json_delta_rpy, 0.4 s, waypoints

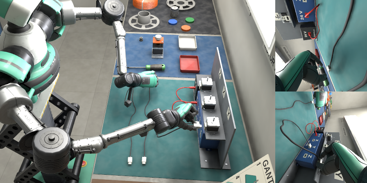R 650 -144 1006, 73 3 -69, 2 100 7, 2, tips 15 35 124, 16 59 125, 6 45 63, -10 43 56, -22 42 51. L 475 214 898, 1 81 -59, -100 0 -1, 14, tips 15 -26 124, 15 -67 125, 7 -44 75, -10 -40 66, -21 -39 60. Base. Camera 499 -865 1840, -6 73 -68, 100 7 0

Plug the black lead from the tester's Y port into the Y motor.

{"right": {"position": {"x": 9.0, "y": 0.5, "z": 0.5}, "rotation": {"roll": 0.0, "pitch": 0.0, "yaw": 0.5}, "grip": 0.00, "thumb": {"thumb_x": 4.8, "thumb_y": 33.0, "thumb_z": -16.5}, "index": {"index_x": 6.9, "index_y": -32.4, "index_z": -17.8}, "middle": {"middle_x": 0.0, "middle_y": 0.0, "middle_z": -0.2}, "ring": {"ring_x": -0.3, "ring_y": -0.6, "ring_z": 0.1}, "little": {"little_x": 0.6, "little_y": -0.4, "little_z": 0.1}}, "left": {"position": {"x": 0.0, "y": 0.0, "z": -0.1}, "thumb": {"thumb_x": -0.2, "thumb_y": 0.5, "thumb_z": 0.3}, "index": {"index_x": -0.5, "index_y": -0.3, "index_z": 0.1}, "middle": {"middle_x": 0.0, "middle_y": 0.1, "middle_z": 0.0}, "ring": {"ring_x": 0.0, "ring_y": 0.1, "ring_z": 0.0}, "little": {"little_x": 0.2, "little_y": 0.0, "little_z": 0.1}}, "base": {"forward": 0.1, "left": 0.0, "turn_left": 0.0}}
